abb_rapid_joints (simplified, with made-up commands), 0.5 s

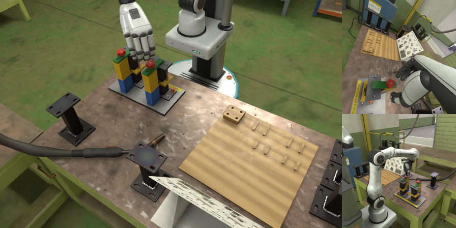R joints 5 2 103 15 73 -96, 565 80 302, -2 -3 -100, 53 85 -4, 54, tips 22 29 177, 30 103 178, 6 104 178, -17 105 173, -39 113 155. Torso joints 342. Base. Camera 1265 733 981, -52 -40 -76, -56 82 -5
MoveAbsJ [4.6,2.0,103.3,15.0,73.0,-96.4], v10, fine, tool0;
g_MoveTo 53.9;
Set_thumb [21.6,28.6,176.6];
Set_index [30.0,103.1,178.2];
Set_middle [5.9,104.4,177.8];
Set_ring [-17.4,104.7,172.5];
Set_little [-38.9,112.7,155.0];
Set_torso [341.8];
Set_base [0.0,0.0,0.0];

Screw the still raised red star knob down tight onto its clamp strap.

MoveAbsJ [4.7,3.2,104.6,18.7,72.4,-101.8], v40, fine, tool0;
g_MoveTo 50.7;
Set_thumb [21.6,30.1,176.2];
Set_index [30.0,102.9,177.6];
Set_middle [5.9,101.5,177.8];
Set_ring [-17.4,103.5,172.5];
Set_little [-39.0,106.5,155.1];
Set_base [0.2,-0.1,0.0];
